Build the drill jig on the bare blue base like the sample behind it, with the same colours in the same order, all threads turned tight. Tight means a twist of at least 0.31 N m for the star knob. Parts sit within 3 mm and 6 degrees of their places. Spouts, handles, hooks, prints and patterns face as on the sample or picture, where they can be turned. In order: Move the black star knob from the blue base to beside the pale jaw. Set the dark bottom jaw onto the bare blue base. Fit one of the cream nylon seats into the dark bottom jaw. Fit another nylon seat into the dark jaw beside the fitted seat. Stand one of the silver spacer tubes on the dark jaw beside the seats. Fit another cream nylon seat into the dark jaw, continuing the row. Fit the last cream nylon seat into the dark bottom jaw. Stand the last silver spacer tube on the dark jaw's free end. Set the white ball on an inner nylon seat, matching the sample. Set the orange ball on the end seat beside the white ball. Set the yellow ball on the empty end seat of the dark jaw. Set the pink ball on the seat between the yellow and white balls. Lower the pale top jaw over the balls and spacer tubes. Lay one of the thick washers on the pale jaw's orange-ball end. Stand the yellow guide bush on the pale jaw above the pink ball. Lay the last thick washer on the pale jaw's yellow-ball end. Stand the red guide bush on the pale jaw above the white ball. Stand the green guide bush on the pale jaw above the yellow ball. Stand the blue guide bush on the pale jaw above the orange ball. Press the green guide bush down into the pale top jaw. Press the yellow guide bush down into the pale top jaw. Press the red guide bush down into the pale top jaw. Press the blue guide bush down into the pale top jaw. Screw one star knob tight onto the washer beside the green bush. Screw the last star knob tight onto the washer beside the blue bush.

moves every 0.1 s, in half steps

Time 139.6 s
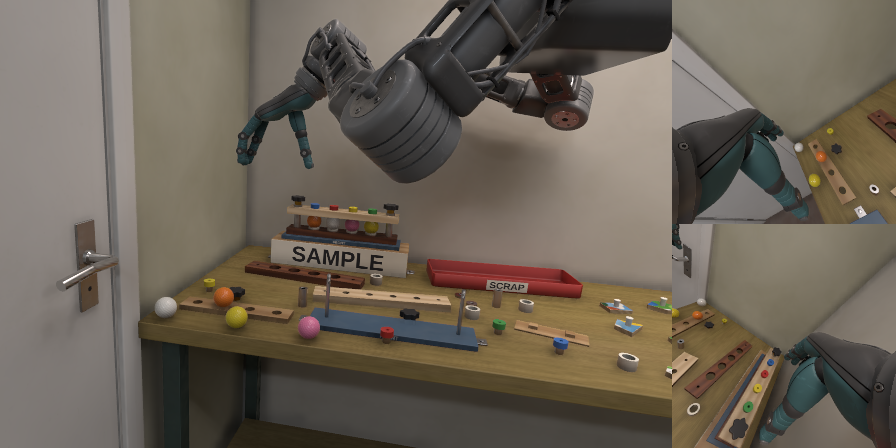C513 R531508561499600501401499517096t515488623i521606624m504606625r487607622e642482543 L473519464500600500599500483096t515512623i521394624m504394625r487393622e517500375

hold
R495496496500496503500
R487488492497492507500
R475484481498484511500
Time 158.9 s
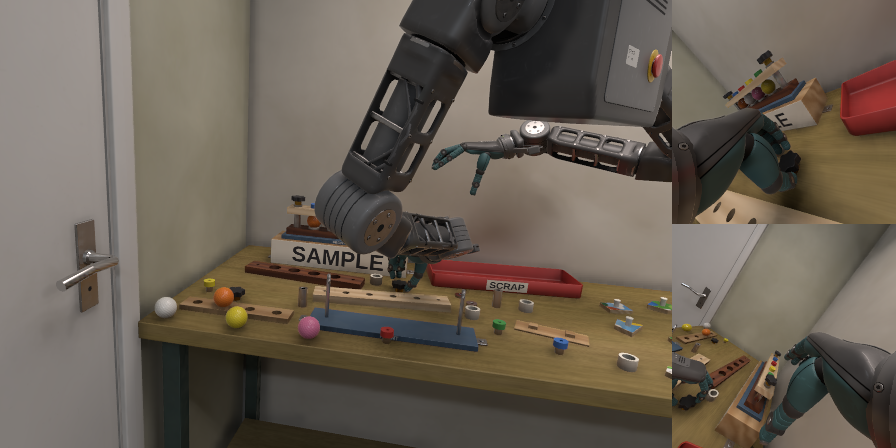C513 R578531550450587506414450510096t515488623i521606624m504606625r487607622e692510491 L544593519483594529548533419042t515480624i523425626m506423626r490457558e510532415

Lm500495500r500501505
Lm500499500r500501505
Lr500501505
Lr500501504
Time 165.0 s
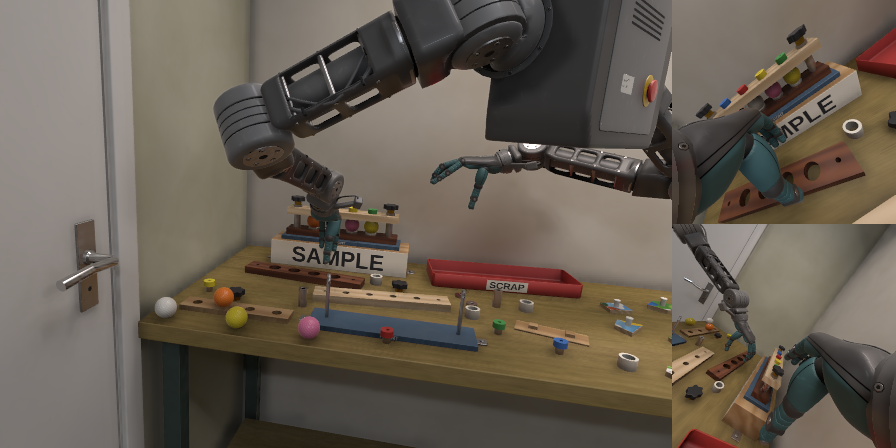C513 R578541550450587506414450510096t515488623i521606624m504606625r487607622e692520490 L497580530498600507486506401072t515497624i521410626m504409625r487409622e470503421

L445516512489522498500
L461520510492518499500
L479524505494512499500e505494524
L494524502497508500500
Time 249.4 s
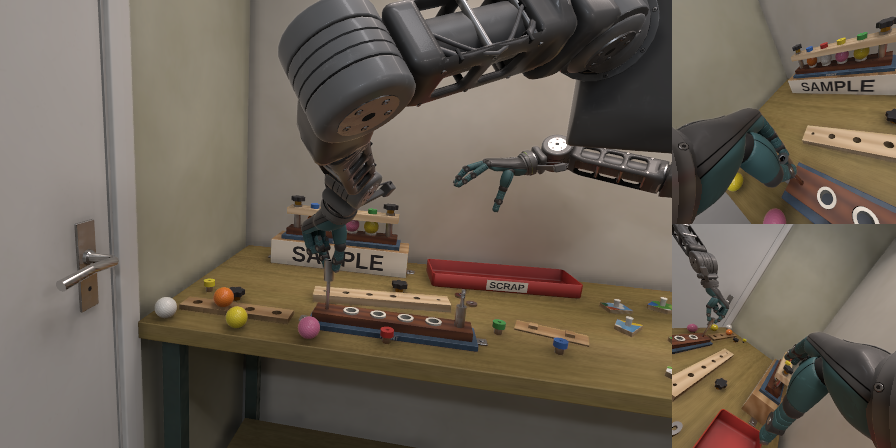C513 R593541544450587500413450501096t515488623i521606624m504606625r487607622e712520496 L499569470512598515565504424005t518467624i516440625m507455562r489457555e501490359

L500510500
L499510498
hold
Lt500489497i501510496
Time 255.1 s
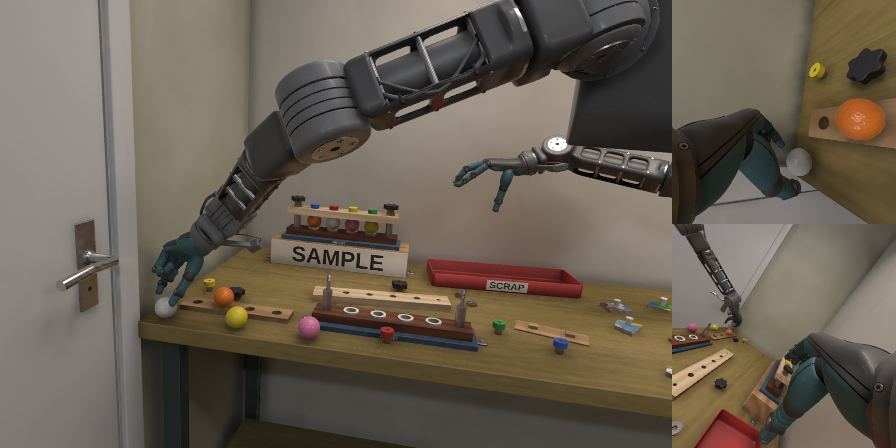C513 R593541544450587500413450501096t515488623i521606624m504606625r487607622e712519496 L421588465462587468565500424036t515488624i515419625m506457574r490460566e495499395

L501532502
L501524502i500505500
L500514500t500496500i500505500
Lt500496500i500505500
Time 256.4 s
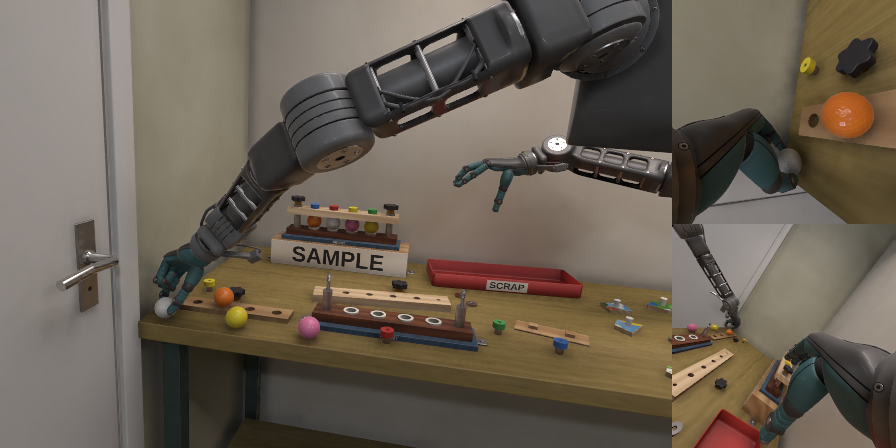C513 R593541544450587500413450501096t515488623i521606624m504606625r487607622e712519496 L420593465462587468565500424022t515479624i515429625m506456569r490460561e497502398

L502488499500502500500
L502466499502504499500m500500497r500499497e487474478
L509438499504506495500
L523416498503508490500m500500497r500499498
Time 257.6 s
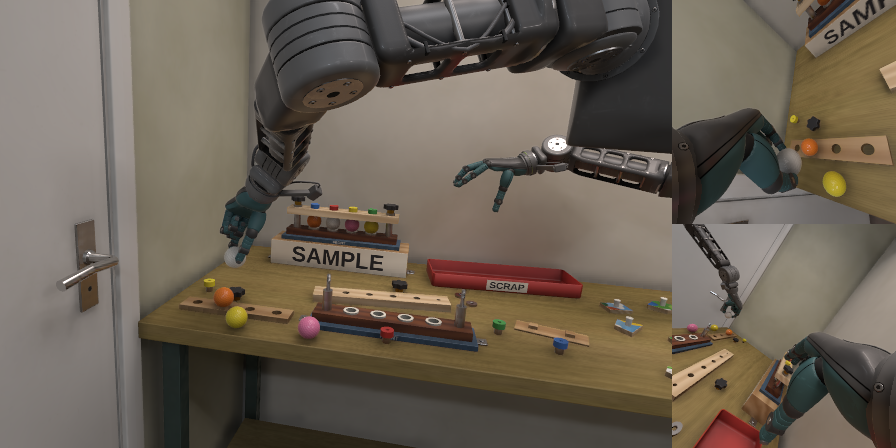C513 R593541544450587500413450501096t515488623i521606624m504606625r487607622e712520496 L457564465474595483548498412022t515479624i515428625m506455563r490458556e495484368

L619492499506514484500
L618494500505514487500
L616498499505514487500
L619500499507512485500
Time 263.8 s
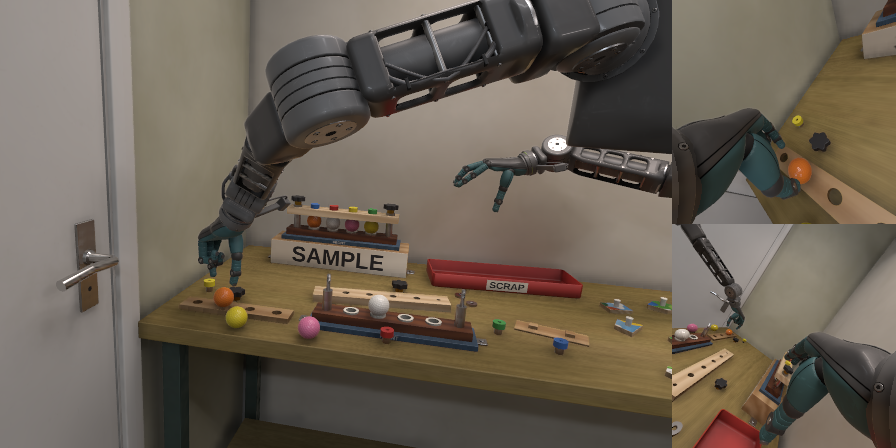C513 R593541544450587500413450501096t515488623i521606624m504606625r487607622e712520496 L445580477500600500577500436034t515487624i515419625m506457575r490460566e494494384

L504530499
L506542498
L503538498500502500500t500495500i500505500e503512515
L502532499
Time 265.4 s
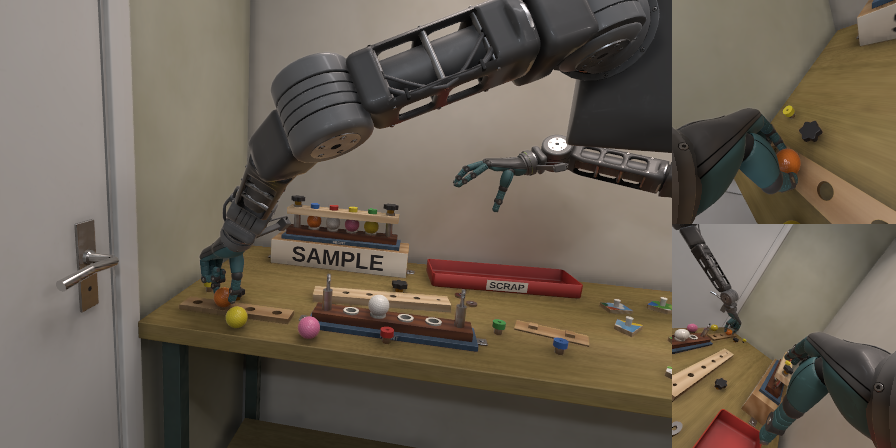C513 R593541544450587500413450501096t515488623i521606624m504606625r487607622e712519496 L446590477500600500576500435021t515478624i516428625m506457569r490460561e495498388

L502480499500502500500m500500497
L502456499500504500500m500500497r500499497
L506428498500510500500
L516412498500518500500m500500497r500499498
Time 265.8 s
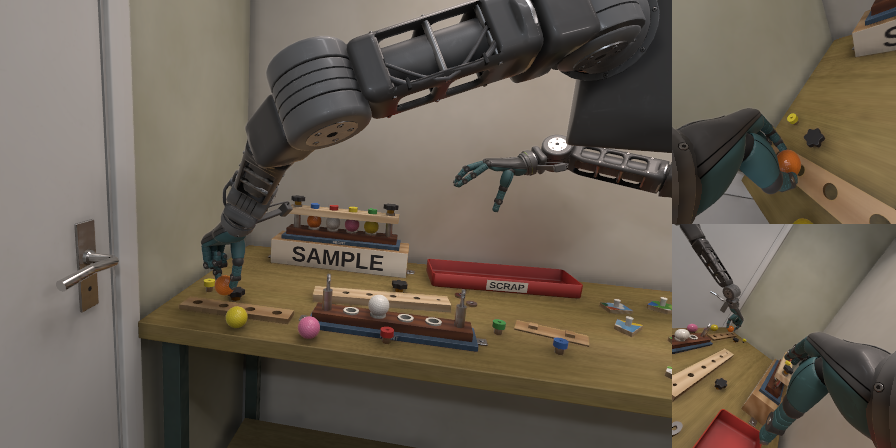C513 R593541544450587500413450501096t515488623i521606624m504606625r487607622e712519496 L447580477500600500573500432020t515478624i516428625m506457566r490459557e494494384

L535406495502522499500
L556412492502522499500e496450446
L581432489500522497500t502483497i501517496m500499499r500499499
L597454488499524498500
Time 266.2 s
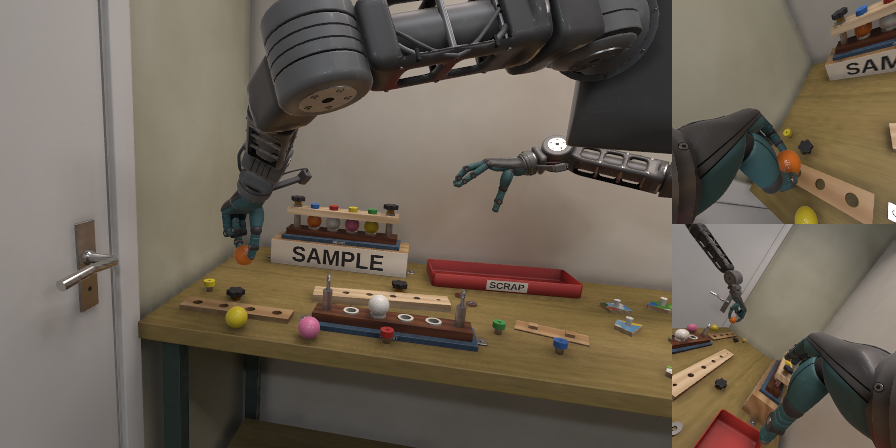C513 R593541543450587500413450501096t515488623i521606624m504606625r487607622e712520496 L456565475500600501563501422020t515478624i515428625m506456563r490458556e494485374

L607478485499524498500
L610492486502524499500
L612500485502524499500t501482496i503518496m500499500r500499500
L612500485502524499500t501485497i503515497
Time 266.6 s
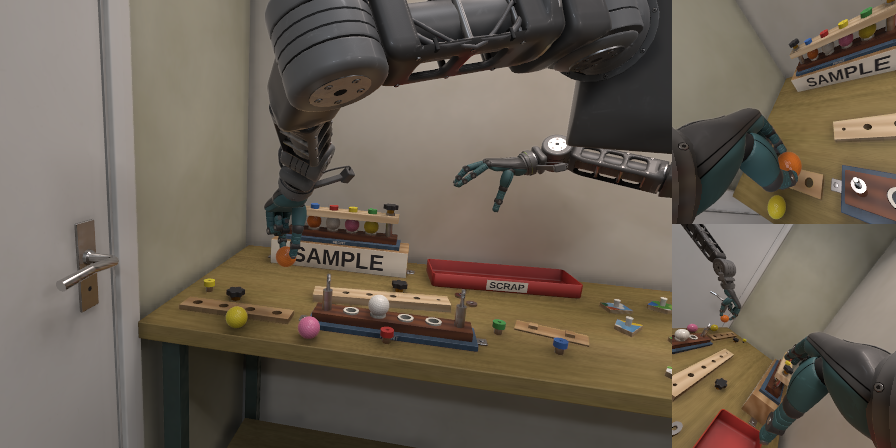C513 R593541544450587500413450501096t515488623i521606624m504606625r487607622e712520496 L481563472500600501547501412018t516476624i515430625m506455563r490457556e496483365

L612500485499522498500t500491498i501510498
L611504483499522498500t500493498i501508498e507498483
L606518484500524497500t500492498
L598534487502524499500
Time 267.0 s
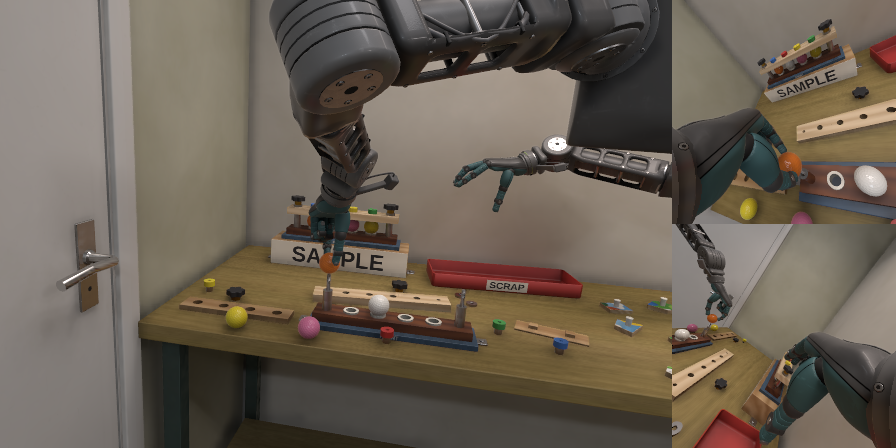C513 R593541543450587500413450501096t515488623i521606624m504606625r487607622e712520496 L502565469501600501533501406019t516477624i515430625m506455563r490457556e498484361

L576554490502522499500
L553566495500518500500
L525566494499514498500
L513558498499512498500
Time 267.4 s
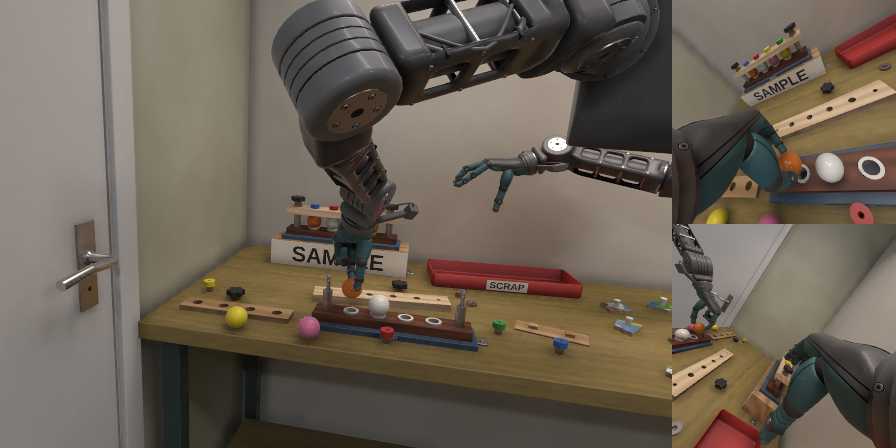C513 R593541544450587500413450501096t515488623i521606624m504606625r487607622e712520496 L512577468501600500522500402019t516477624i515430625m506455563r490457556e499489363

L503544498500508500500t501490498
L500530500t501491499
L500516500m500500501
L500508500t500491498
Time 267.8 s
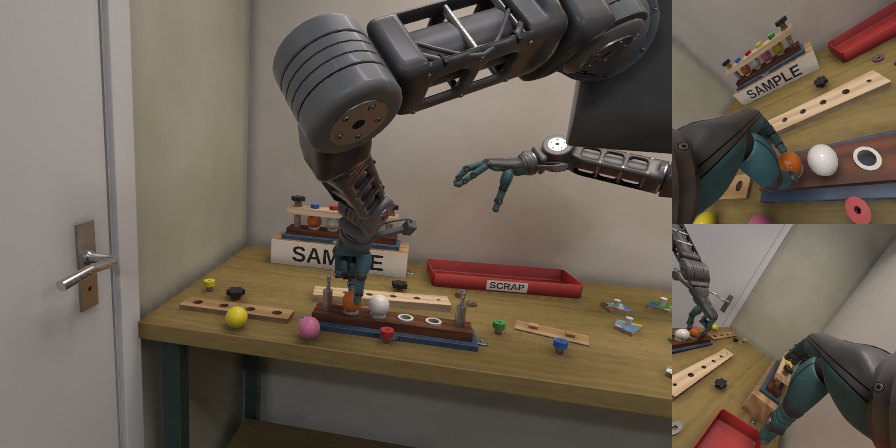C513 R593541544450587500413450501096t515488623i521606624m504606625r487607622e712520496 L512583468501600500519500402019t516477625i515430625m506455563r490457556e499492365

hold
hold
hold
L496506505
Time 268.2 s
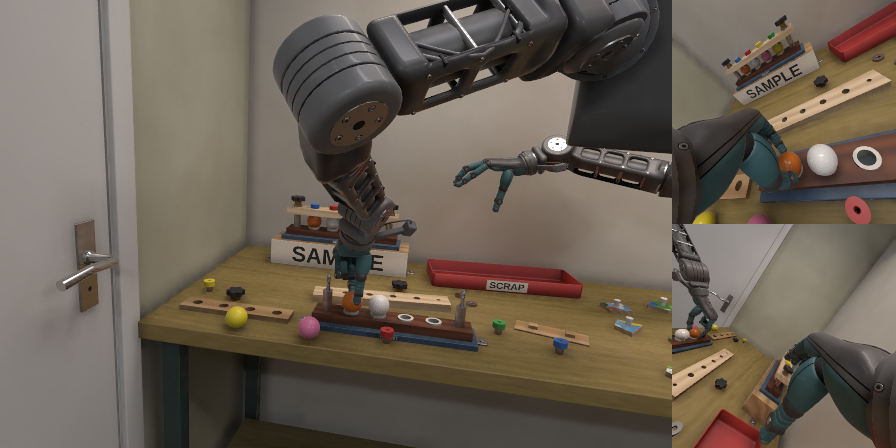C513 R593541544450587500413450501096t515488623i521606624m504606625r487607622e712520496 L512583468501600501519500402019t516476624i515430625m506455564r490457556e499493365

L491510509
L493512507
L497512502t500492499i500506499
Lt500496500i500501500
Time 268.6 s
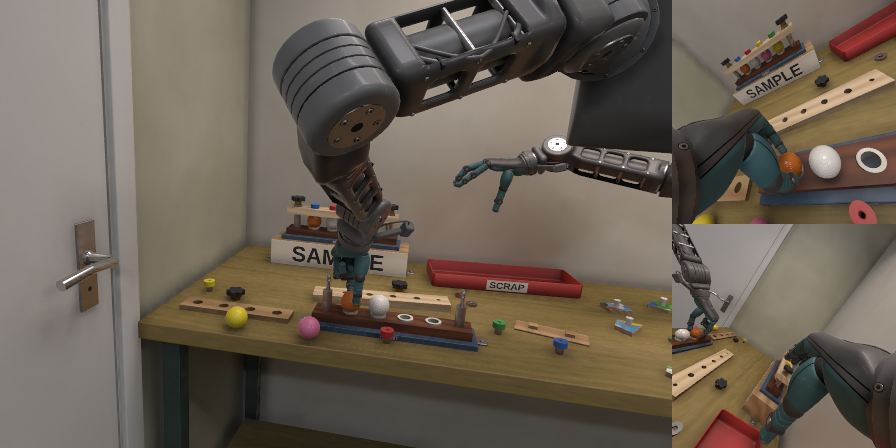C513 R593541543450587500413450501096t515488623i521606624m504606625r487607622e712520496 L511584469501600501519500402021t516480625i515432625m506455564r490457556e499493366

L497512500t499499500i500497501
Lt499501500i500495501
Lt499502499i500494500
Lt499506500i500490500m500501505r500502504
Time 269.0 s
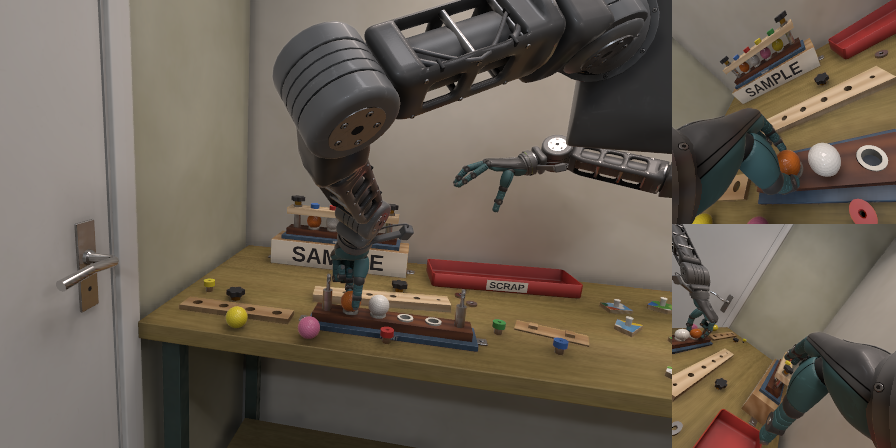C513 R593541544450587500413450501096t515488623i521606624m504606625r487607622e712520496 L511585469501600500519500402027t516483624i515426625m506455564r490457556e499494366

Lt499506500i500492500m500502507r500501505
Lt499504500i500496500m500501507r500501505
Lt500501500m500500505r500501505
Lt500499500m500500503r500501505
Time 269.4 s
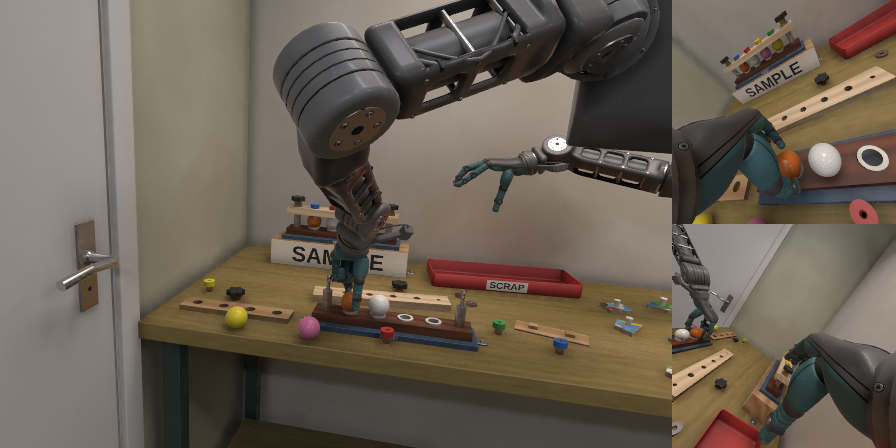C513 R593541544450587500413450501096t515488623i521606624m504606625r487607622e712520496 L511585469501600501519500402034t515487624i515420625m506456572r490459563e499494366

Lm500500502r500501504
hold
Lm500500501
hold
L500496500
L500478500e495482496
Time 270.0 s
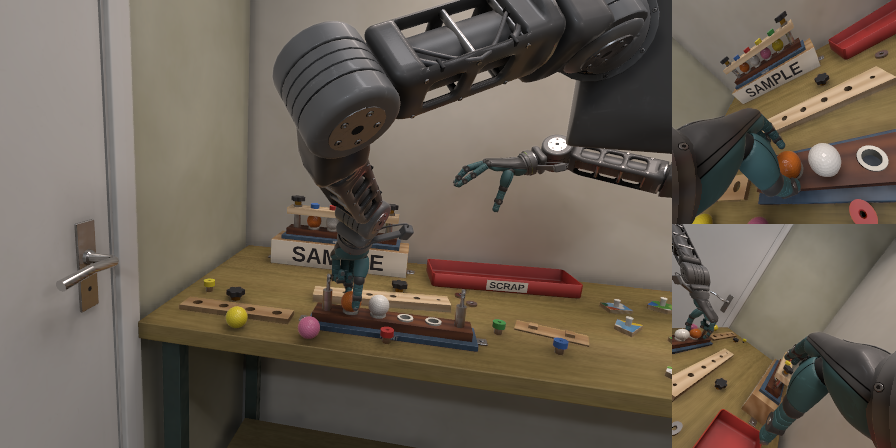C513 R593541544450587500413450501096t515488623i521606624m504606625r487607622e712520496 L511585469501600500519500402033t515487625i515420625m506457574r490460566e499494366

L493458500500498500500
L468454496500492500500
L440464488500484500500
L411478482500476500500
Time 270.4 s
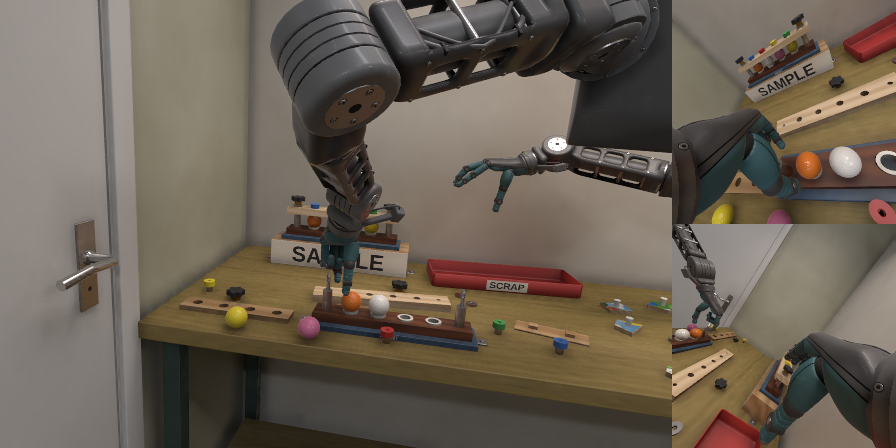C513 R593541544450587500413450501096t515488623i521606624m504606625r487607622e712519496 L505577468501600501524501403033t515487625i515420625m506457574r490460566e499488363

L396488481500474500500
L386496480498472501500
L385500479498472501500
L385502479500472500500
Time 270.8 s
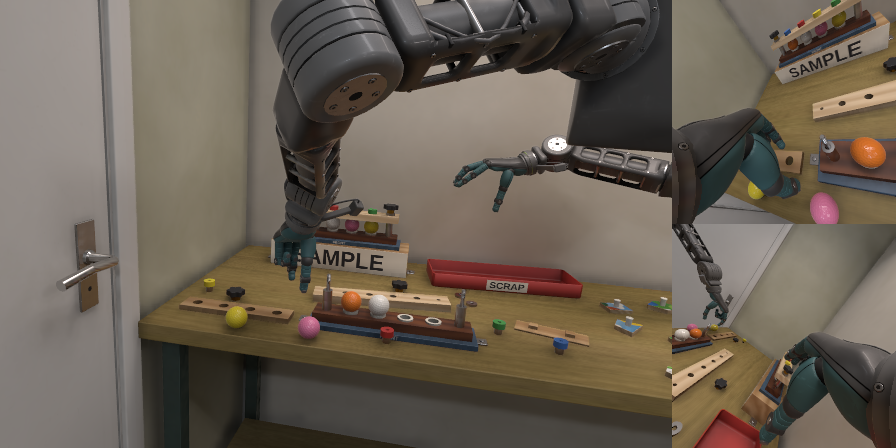C513 R593541544450587500413450501096t515488623i521606624m504606625r487607622e712519496 L481576463501600500544500410033t515487625i515420625m506457574r490460566e499485361

L387502479500472500500
L396504481498474501500e492494513
L408506484498476501500
L426514486500480503500
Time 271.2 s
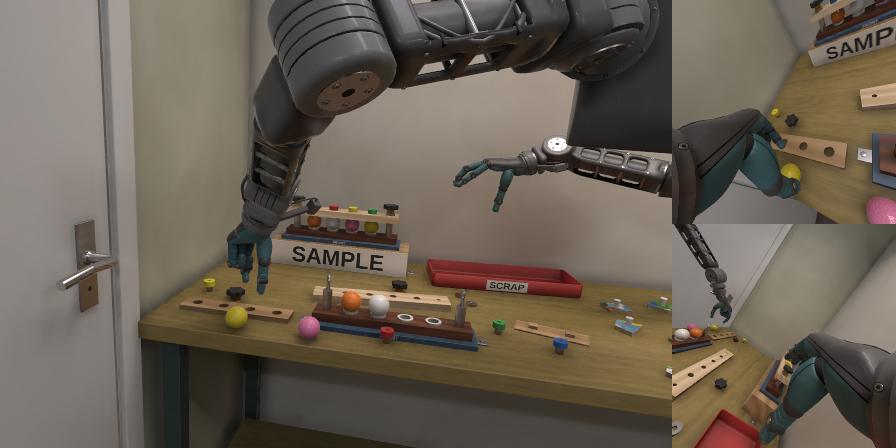C513 R593541544450587500413450501096t515488623i521606624m504606625r487607622e712520496 L461576460501600500559500419033t515486625i515420625m506457574r490460566e498484363

L446522489501484502500
L471528494500490500500
L489524498
L500518500
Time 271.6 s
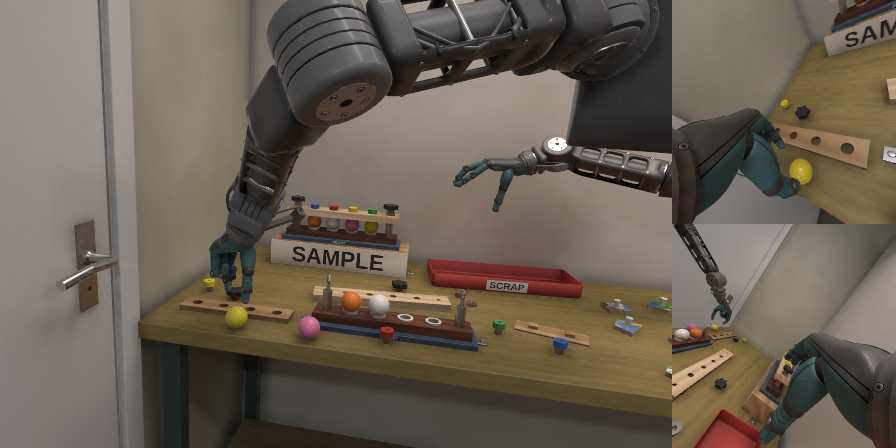C513 R593541544450587500413450501096t515488623i521606624m504606625r487607622e712520496 L455581458501600501564500423033t515486625i515420625m506457574r490460566e497487365

L503512500
hold
hold
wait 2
L500516500
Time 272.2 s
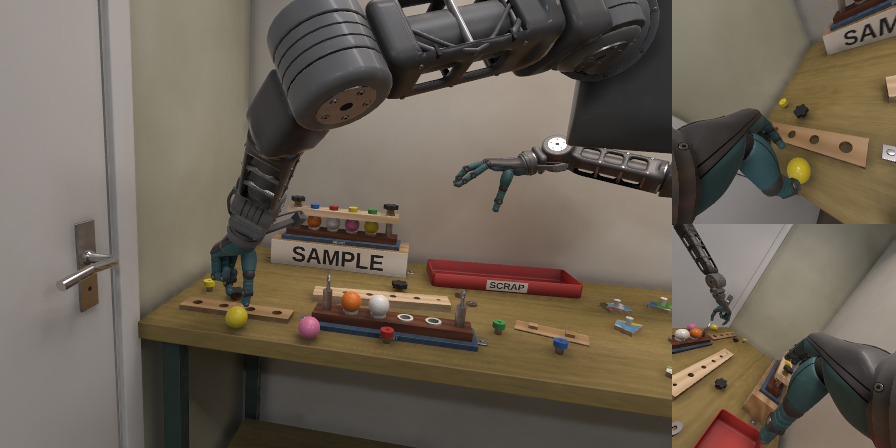C513 R593541544450587500413450501096t515488623i521606624m504606625r487607622e712520496 L456582459501600500564500423033t515486625i515420625m506457574r490460566e497487366

L500532497498500501500
L503542498
L502540499t500495500i500505500
L501532502
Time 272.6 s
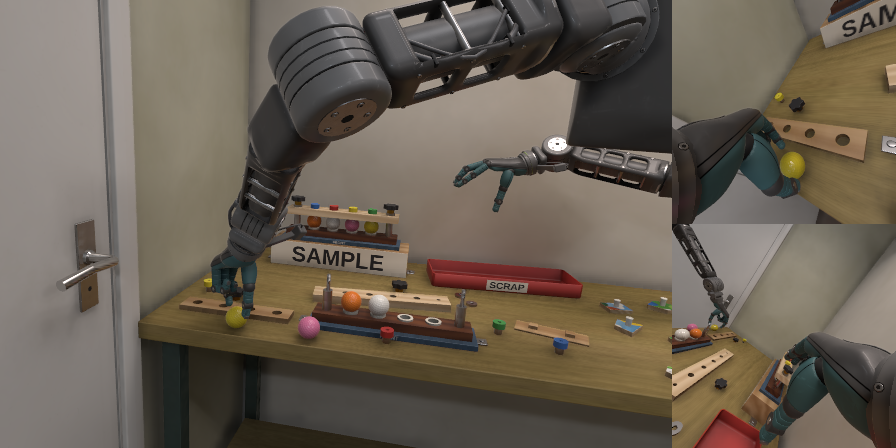C513 R593541544450587500413450501096t515488623i521606624m504606625r487607622e712520496 L456588458500600500564500423033t515486625i515420625m506457574r490460566e497491368

L500524500t500495500i500505500
L501512502t500496500i500505500
L499506498t500496500i500505500
L499502498t499500500i500502500
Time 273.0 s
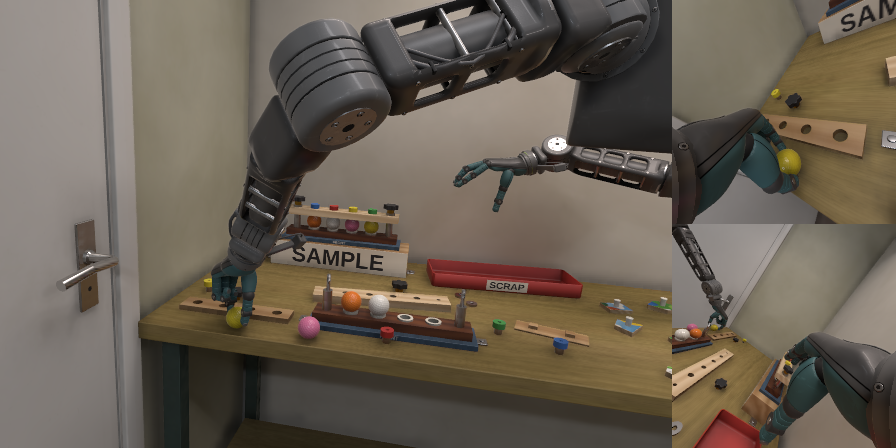C513 R593541544450587500413450501096t515488623i521606624m504606625r487607622e712520496 L456592458500600500564500423024t515481625i515427625m506457574r490460566e498493369

Lt500494499i500505499m500500499r500500499
Lt501487497i501512497m500500497r500500497
L500502500t501482496i502516496
Lm500500497r500500497
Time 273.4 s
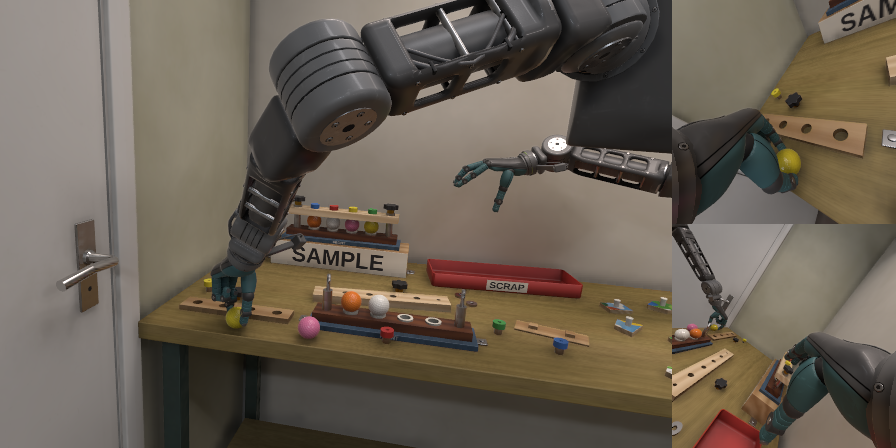C513 R593541544450587500413450501096t515488623i521606624m504606625r487607622e712520496 L456593458500600500564500423022t515479624i515428625m506457572r490459564e498493369

Lt501483496i502517496m500500497r500500497
Lm500500497
L503490500m500500497r500500497
L503468500500504500500
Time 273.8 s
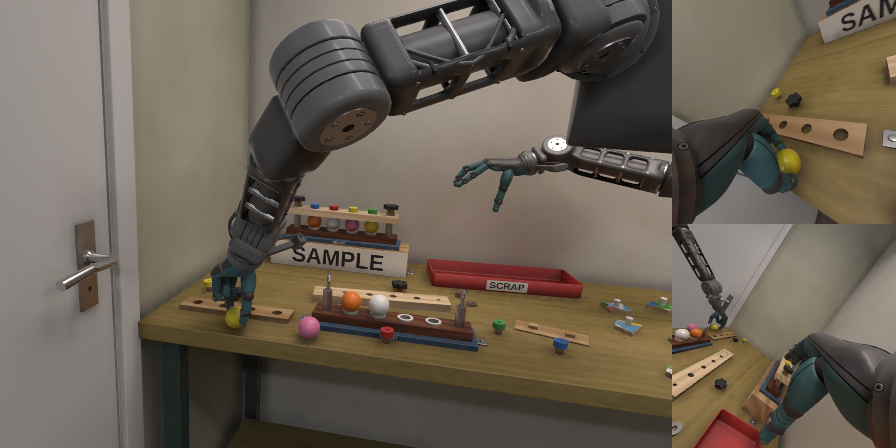C513 R593541544450587500413450501096t515488623i521606624m504606625r487607622e712520496 L456593458500600500564500423022t515479624i515428625m506457569r490459561e498493369

L513440501500512500500m500500497r500499497
L530418501500520500500e497446465
L556416500502526499500m500500497r500499498
L580426502502530499500
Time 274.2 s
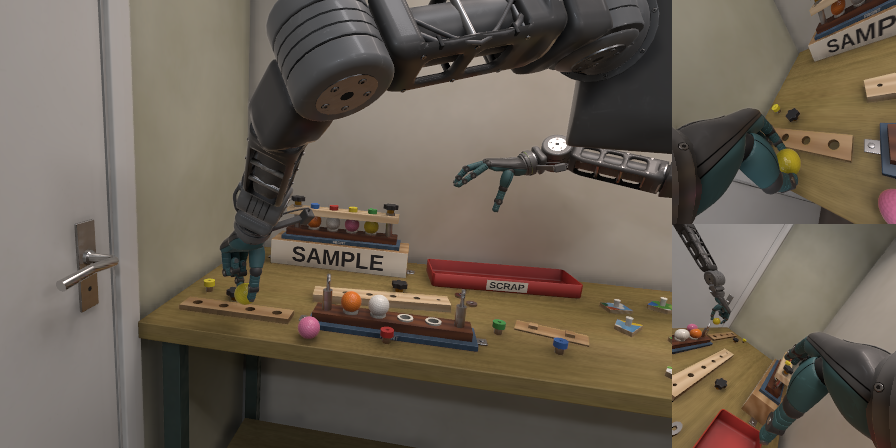C513 R593541544450587500413450501096t515488623i521606624m504606625r487607622e712520496 L460580458500600500557500418022t515479624i515428625m506456565r490459557e498484363

L600444503500532497500
L611456505499532498500m500499499r500499499
L613468504500532500500
L616478504502532499500
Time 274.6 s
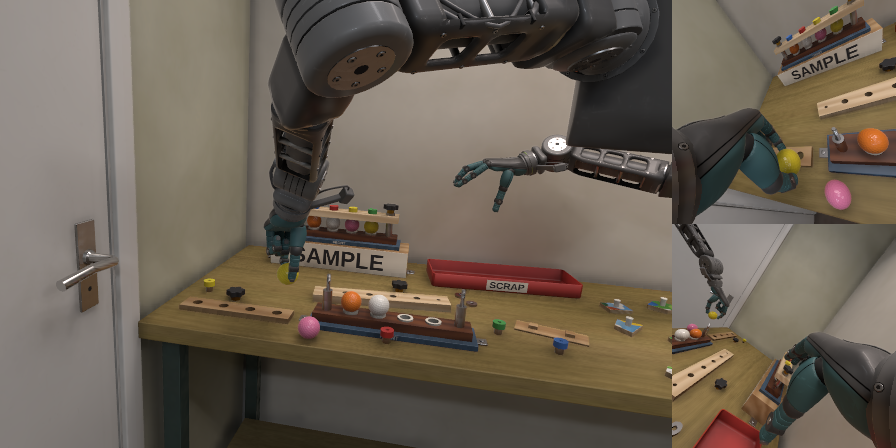C513 R593541544450587500413450501096t515488623i521606624m504606625r487607622e712520496 L482569459499600500535500406022t515479624i515428625m506456563r490457556e500480356

L617486503502530499500
L617490503500530497500
L617494503500530497500
L617498503502532499500
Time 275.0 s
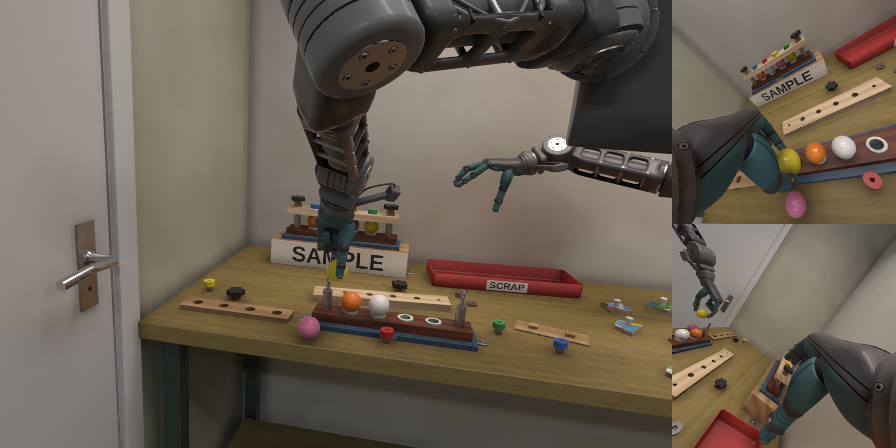C513 R593541544450587500413450501096t515488623i521606624m504606625r487607622e712520496 L503567460500600500517500401022t515479624i515428625m506456563r490457556e502480353

L619500502500532500500e495510513
L619504502500530500500e491514521
L616508504502530499500
L616518504500532497500
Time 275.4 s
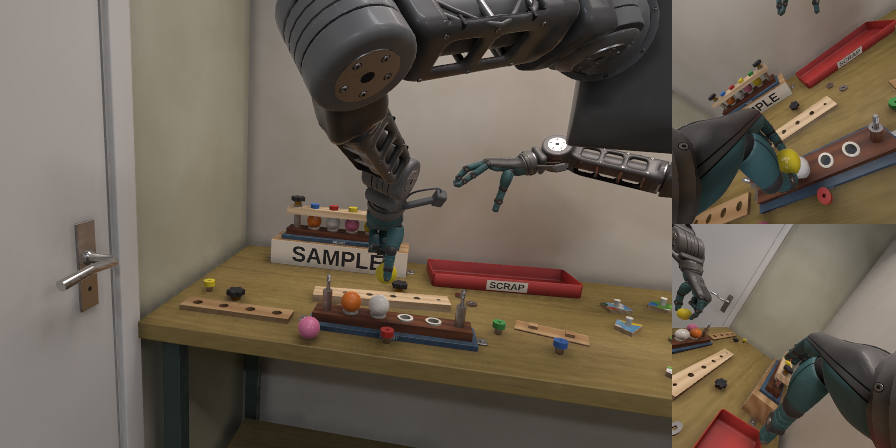C513 R593541544450587500413450501096t515488623i521606624m504606625r487607622e712520496 L529568460500600501493501400022t515479624i515428625m506455563r490457556e500483357

L610526503500530497500
L597536502500528500500
L573546500500524500500
L546552499500520500500
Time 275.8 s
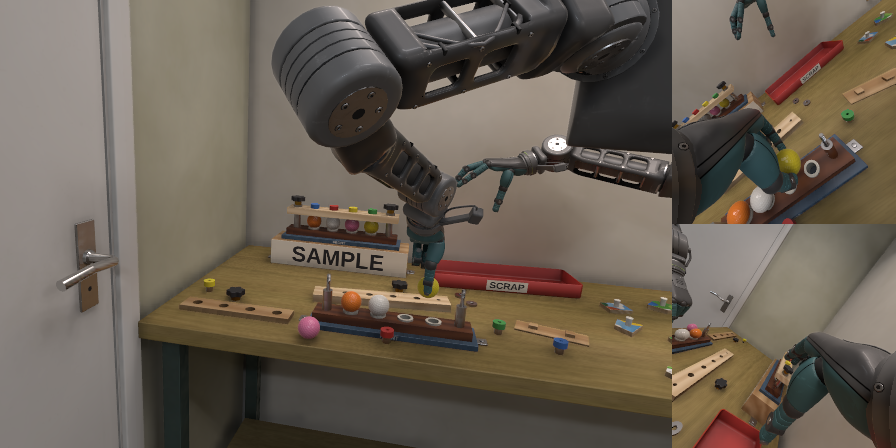C513 R593541544450587500413450501096t515488623i521606624m504606625r487607622e712520496 L549575461500600501474501404022t515479624i515428625m506455563r490457556e499492365

L523548501502514499500
L509538499500508500500
L502524499
L500512500
